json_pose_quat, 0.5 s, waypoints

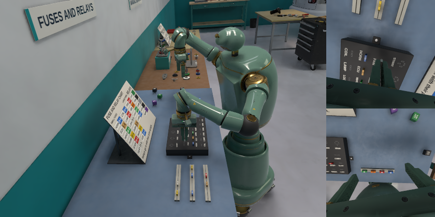R 421 -100 257, 0 0 -100, 0 -100 0, 110. L 518 346 91, 1 1 -100, 97 -26 1, 4. Base. Camera 724 1247 765, -11 -87 -48, -98 17 -8
{"right": {"position": [0.421, -0.100, 0.257], "rotation": [0.000, 1.000, 0.000, -0.001], "gripper": 0.110}, "left": {"position": [0.518, 0.346, 0.091], "rotation": [0.001, -0.793, -0.609, -0.008], "gripper": 0.004}, "base": [0.000, 0.000, 0.000]}

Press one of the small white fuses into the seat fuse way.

{"right": {"rotation": [0.000, 1.000, 0.000, 0.000]}, "left": {"position": [0.437, 0.169, 0.091], "rotation": [0.000, -0.793, -0.609, -0.003], "gripper": 0.000}}
